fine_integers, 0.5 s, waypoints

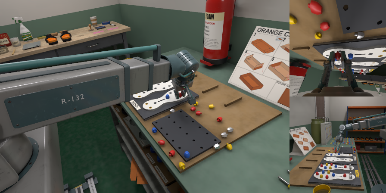R 649 217 73, 22 46 -86, -97 22 -13, 17. Base. Camera 252 -359 525, 31 78 -54, 89 -44 -12
64925,21712,7312,-16799,20347,3113,1723,0,0,0

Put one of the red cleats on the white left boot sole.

64923,23921,6456,-15795,20623,5125,5,0,-1,0
